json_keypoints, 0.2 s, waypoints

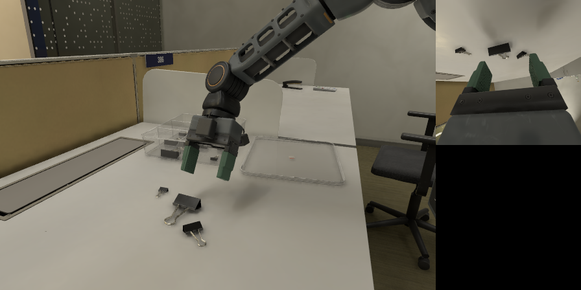R 609 75 70, 3 54 -84, -99 13 5, 72. Camera 388 571 312, 35 -88 -33, -93 -37 1
{"arm": {"points": [604.7, 10.6, 170.7, 654.2, 68.8, 67.4, 563.1, 81.2, 71.7]}}

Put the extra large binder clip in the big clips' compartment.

{"arm": {"points": [615.0, 16.4, 161.8, 665.4, 79.5, 61.9, 573.8, 87.1, 62.7]}}
